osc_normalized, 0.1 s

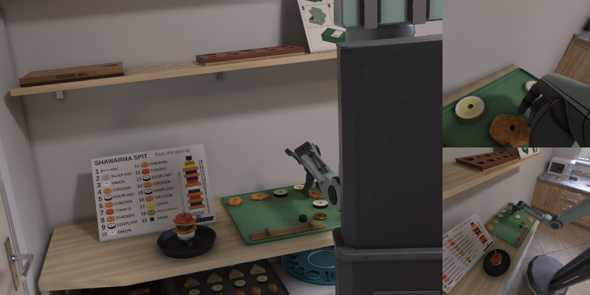R 727 118 905, 28 23 -93, 63 -78 0, 38, tips 20 17 139, 20 96 141, 8 52 90, -13 48 79. Base. Camera -1034 226 1617, 95 13 -28, 11 -99 -9

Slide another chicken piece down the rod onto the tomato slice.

[0.008, 0.007, -0.029, 0.000, 0.000, 0.000, 0.38, 0.007, 0.016, -0.025, 0.006, -0.016, -0.025, 0.000, 0.000, 0.000, 0.000, 0.000, 0.000, 0.000, 0.000, 0.000]
